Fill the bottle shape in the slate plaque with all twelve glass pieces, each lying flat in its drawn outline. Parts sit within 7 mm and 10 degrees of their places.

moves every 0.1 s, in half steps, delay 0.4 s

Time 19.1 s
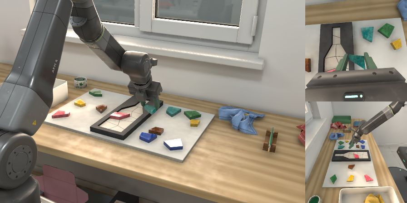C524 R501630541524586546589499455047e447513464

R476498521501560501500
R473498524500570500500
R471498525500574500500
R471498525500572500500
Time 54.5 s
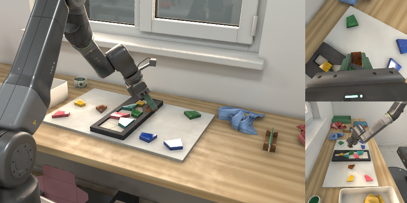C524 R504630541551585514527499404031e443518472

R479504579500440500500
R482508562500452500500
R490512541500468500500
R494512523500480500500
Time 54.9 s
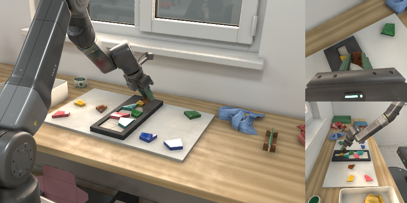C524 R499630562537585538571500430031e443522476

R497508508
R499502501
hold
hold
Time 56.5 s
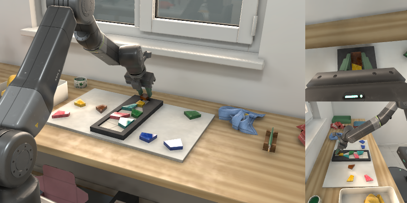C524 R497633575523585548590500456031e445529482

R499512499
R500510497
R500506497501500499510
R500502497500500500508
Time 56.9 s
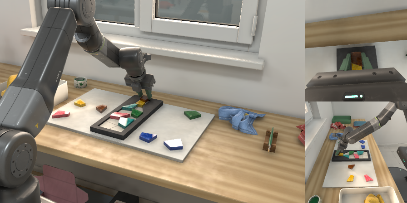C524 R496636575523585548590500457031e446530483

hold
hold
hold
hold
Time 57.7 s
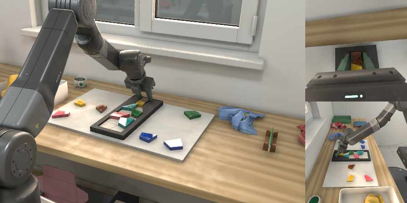C524 R496638575523585548590500457039e446531483

R486474494496492501500
R477476488491484503500
R462480484487474504500
R448484478483464506500
R432492471474452505500
R423494467470446504500
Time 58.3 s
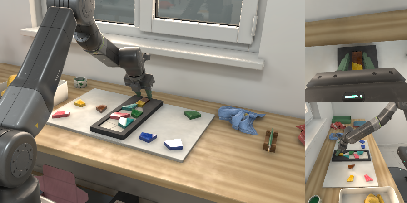C524 R495635574521586547591500459039e445529482

R417496467467444501500
R415500465467442498500
R417502464469442494500
R420504464472444491500
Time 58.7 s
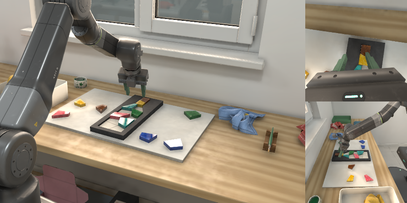C524 R484632570507592539599499484055e443526480

R431510470476452490500
R446518477480462491500
R465522484487474493500
R479522490493486496500
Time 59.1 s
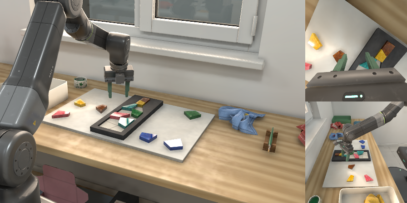C524 R467632564496598517596500526055e437525481

R490514493496494499500
hold
hold
hold
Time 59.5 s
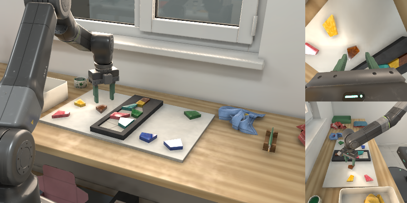C524 R455635559499600502585500553055e430527483

R501508499
R501516499501498499500
R500518497
R499514499
R500510497
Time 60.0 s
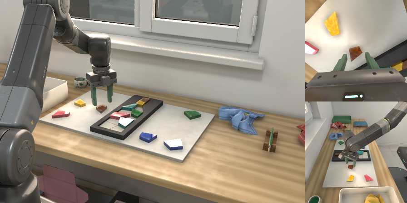C524 R453637559500600500583500555055e429528484

R501506499
hold
hold
R500498497500500500460
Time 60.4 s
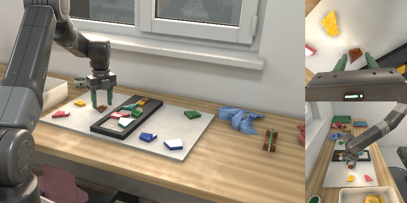C524 R453641559500600500583500556055e429529486

R500498497500500500460
R500498497500500500460
R500498497501500501460
R501498499501500501490
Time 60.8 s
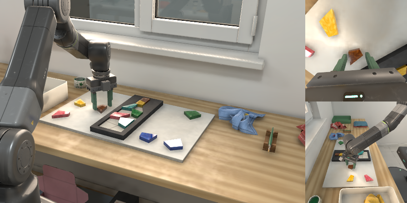C524 R453642559500600500583500556055e429530486

R501498499500500500490
R500498500500500500490
R499498499
R500498497
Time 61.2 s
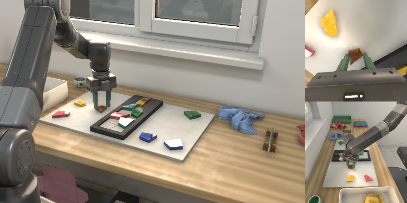C524 R453642559500600500583500556042e429530486

hold
hold
R501482496500502500500
R504464496500504500500
R509456492500510500500
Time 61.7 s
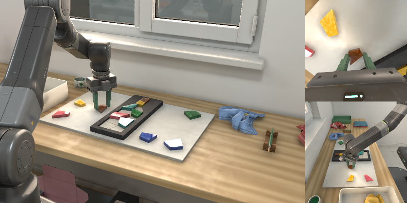C524 R453642559500600500583500556042e429530486

R513460487500518500500
R521470479500532500500
R531476472500544500500
R540486464500556500500
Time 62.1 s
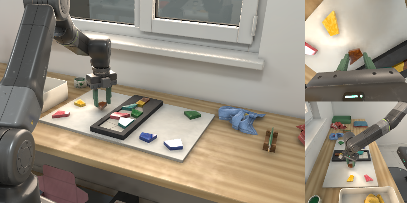C524 R454637558500600500584500554042e429528485

R547490459500564500500
R548496455500568500500
R550498457500568500500
R550498457500568500500
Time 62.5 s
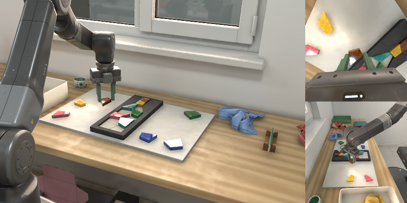C524 R459631554500600500595500530042e431524480

R550498457500568500500
R548498455500568500500
R547500457500566500500
R541506462500558500500
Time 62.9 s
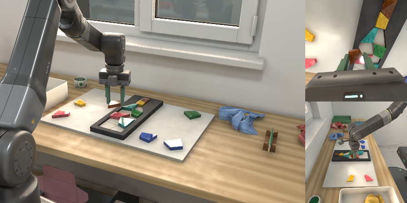C524 R469631545500600500598500481042e436520476

R531508472500546500500
R521510482500530500500
R513510487500518500500
R504508493
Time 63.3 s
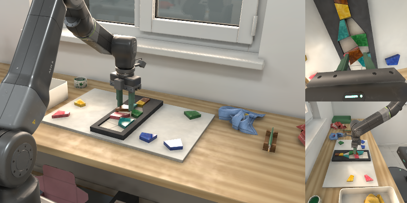C524 R479631535500600500577500437042e441517471

R500502497500502500500
hold
hold
R499502499
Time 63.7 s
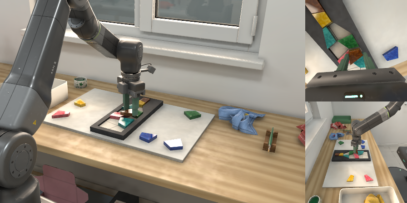C524 R483634532500600500563500422042e444517470

R499506499
R500510497
R500512497
R500510497
R500508497500500500510
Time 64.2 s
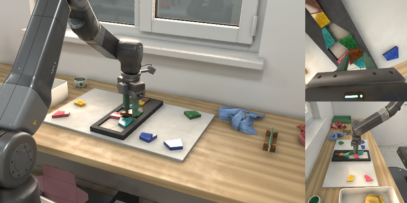C524 R483634532500600500563500422042e444517471

R500504497500500500505
hold
hold
hold
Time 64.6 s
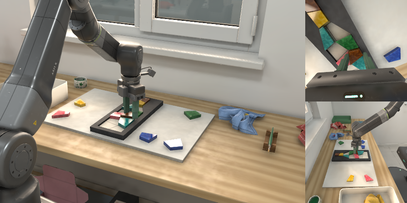C524 R483637532500600500563500422042e445518472

R500498500
hold
hold
hold
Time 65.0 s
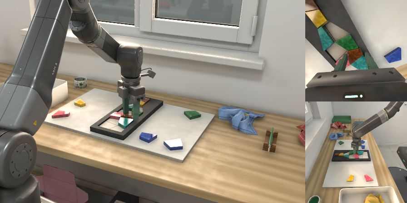C524 R483638532500600500563500422050e445519472

R500490497
R501480493500498500517
R507476485500496500500
R514480472500494500500
R524484456500490500500
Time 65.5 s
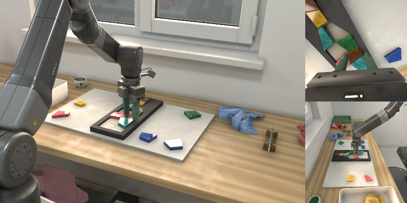C524 R483637532500600500563500422047e445519472

R534486441500486500500
R545492425500482500500
R549500416500480500500
R545510423500482500500
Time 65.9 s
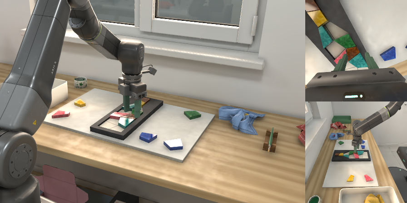C524 R485634529500600500565500424063e445516469

R534516438500484500500
R524522459499490499500
R514522475499494499500
R506514489
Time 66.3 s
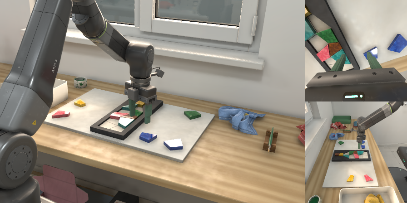C524 R493632514500600500574500432064e449511461

hold
hold
hold
hold
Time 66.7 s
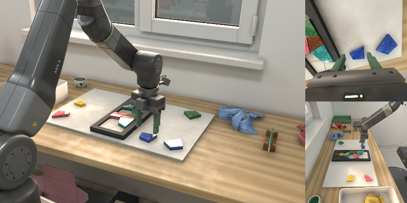C524 R499637504500600500579500439064e453511459

hold
R497498500
hold
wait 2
R499508499
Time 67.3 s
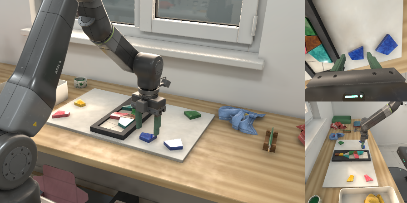C524 R499637504500600500579500439064e454511459

R499518499
R499520499
R499514499
R499510499
R499506499
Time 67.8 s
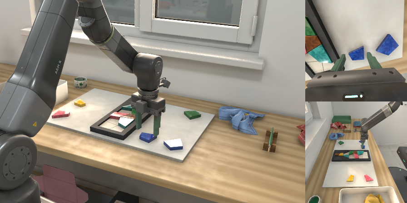C524 R499638504500600500579500439064e454512459

hold
hold
R499500499501500499460
R499500499501500499460
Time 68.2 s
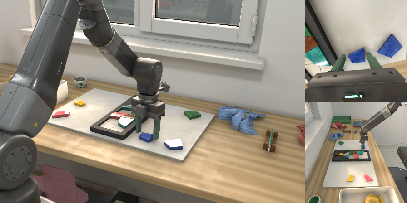C524 R499642504500600500579500439064e455513461

R500498500500500500460
hold
R499498499500500500460
R499500499500500500490
R499498499500500500490
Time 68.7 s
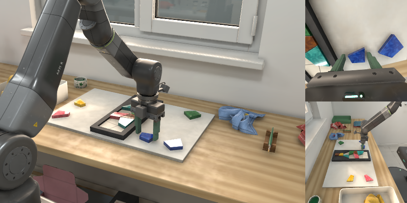C524 R499642504500600500579500439064e455513461

R499498499500500500490
hold
hold
hold
hold
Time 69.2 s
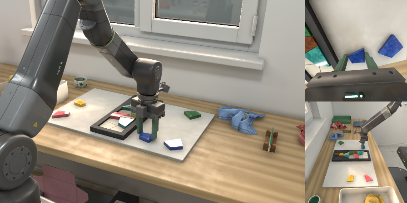C524 R499642504500600500579500439051e455514461

hold
R499484499500498500500
R499468499500496500500
R497458500501490501500
R493460501500480500500
R489470500500466500500
R483478503500454500500
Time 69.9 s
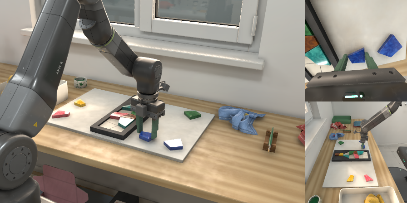C524 R499640504500600500580500440051e454513461

R480486503500440500500
R477492503500430500500
R476496504500428500500
R474498505500426500500
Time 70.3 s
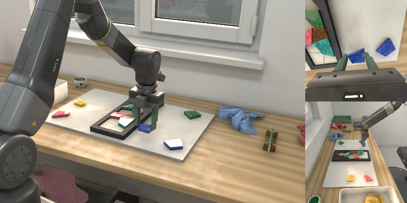C524 R497633504500600500590500456051e451509457

R476498504500426500500
R476498504500426500500
R476498504500426500500
R476500504500426500500
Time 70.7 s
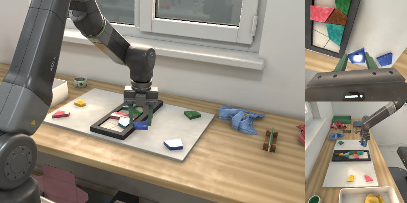C524 R492631506500600500600500505051e449508456

R476500504500426500500
R476498504500426500500
R476498504501426501500
R476498504501426501500
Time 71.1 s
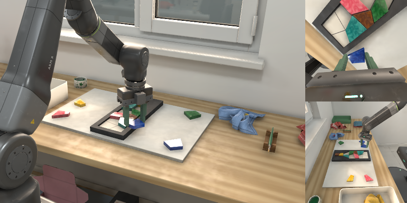C524 R487631507500600500582500557051e446507456

R476498504500426500500
R476498504501426499500
R477498503501426499500
R476498504500426500500
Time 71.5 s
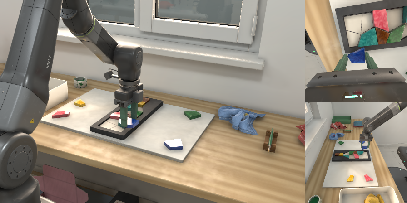C524 R482632508499600500541500591051e443507457

R476498504500426500500
R476500504500428500500
R480504503500438500500
R484508501500452500500
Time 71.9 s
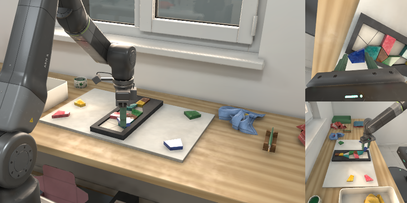C524 R477631509500600500487500599051e441506457

R490510501500468500500
R493510499500480500500
hold
R499500499
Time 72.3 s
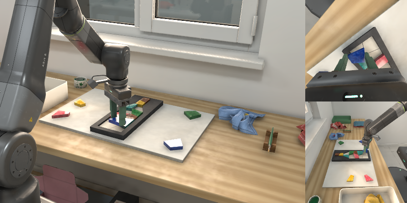C524 R473632511500600500442500581051e438506457

R500498500501500501500
hold
hold
R500502497
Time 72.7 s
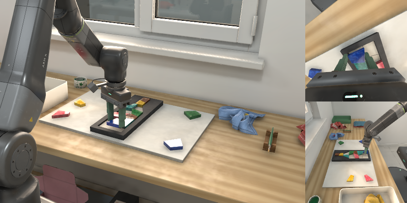C524 R472634511500600499432501573051e438507459

R500506497
R500510497
R499512499
R500512497
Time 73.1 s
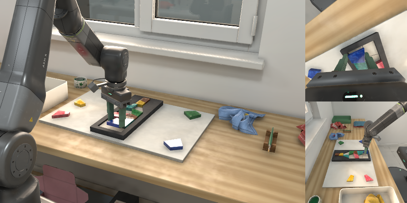C524 R472634511499600500432500573051e438507458

R501512496
R503508497
R503506497500500500510
R501502499500500500508
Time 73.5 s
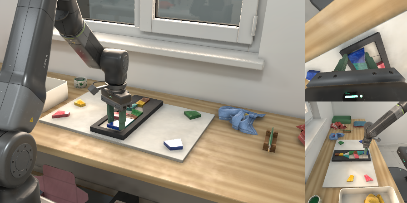C524 R472637511499600500432500573051e439508460

hold
hold
hold
hold
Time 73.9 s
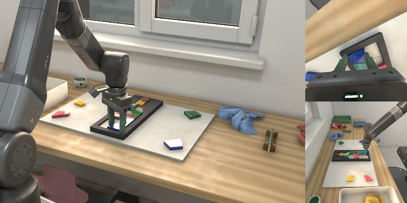C524 R472639510499600500432500573052e439509461

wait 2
R501484499
R503470500500502500504
R511464506499510501500
R523468512497518503500
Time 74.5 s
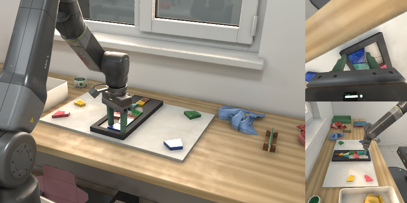C524 R472639510499600500432500573059e439509461

R538476522494530506500
R552482530493542510500
R568488540491556514500
R579494546494564517500
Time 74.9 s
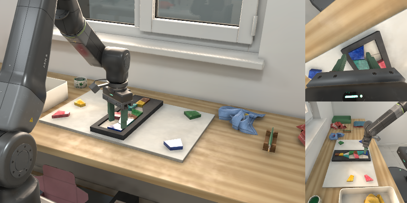C524 R473634511499600499434500575061e439507459

R582498549496566518500
R582498549498566518500
R582498549498568518500
R582498549501568518500
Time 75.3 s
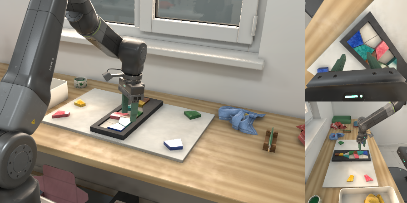C524 R484630517491600496460500591063e447512463

R582498549504566518500
R583498550508566517500
R583500550510568516500
R582500549511568514500
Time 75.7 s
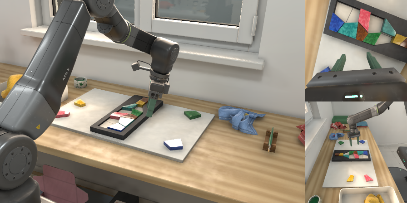C524 R502630528477597502508500600063e461523469

R580500550514566514500
R579502549515564513500
R568510540514556509500
R552518533511546506500
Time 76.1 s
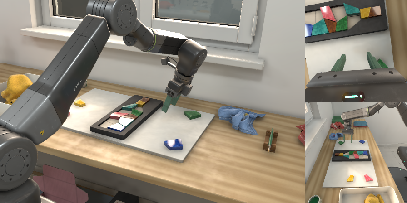C524 R520630538469593520555500584063e475534471

R534524523508530503500
R520524514506518500500
R507516504
R500504500
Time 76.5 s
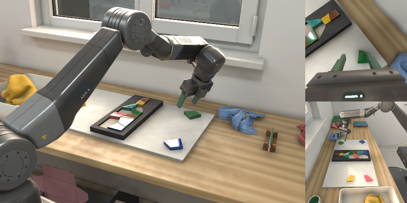C524 R537631548475588541586501550063e483543471

hold
R497498500500500500500
hold
R497508500
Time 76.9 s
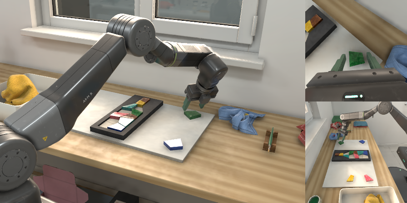C524 R543636552481585548593500536063e486546471

R497516500
R496520499
R496516499
R497510500
R499504501
hold
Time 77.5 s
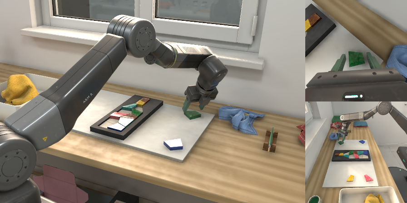C524 R543638552481585549593500536063e486547472

R499498499
R499498499500500500460
R499498499500500500460
R499498499500500500460
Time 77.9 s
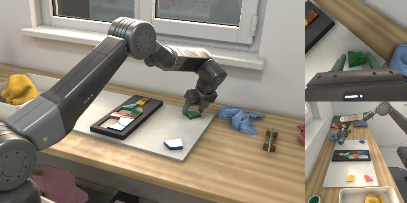C524 R543641552481585548593500536063e486549472

hold
R499498499500500500460
R499498499500500500490
R499498499500500500490
R499498499500500500490
hold
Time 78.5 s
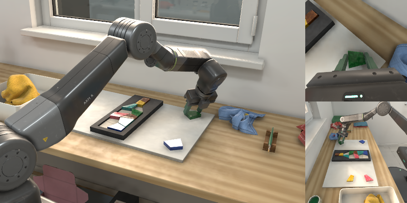C524 R543641552481585548593501536049e486549472

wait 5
R496478499501502499500
R494460497501504499500
R485450493500512500500
R475456488499522501500
R459462484500536500500
R445474475499548499500
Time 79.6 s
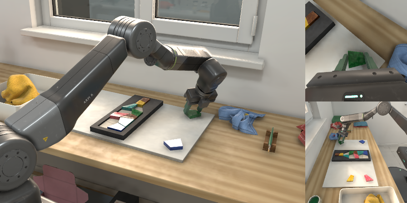C524 R542638552482585549594500535049e486548472

R431484467499562499500
R423490464500570500500
R428494467500566500500
R441498471500558500500
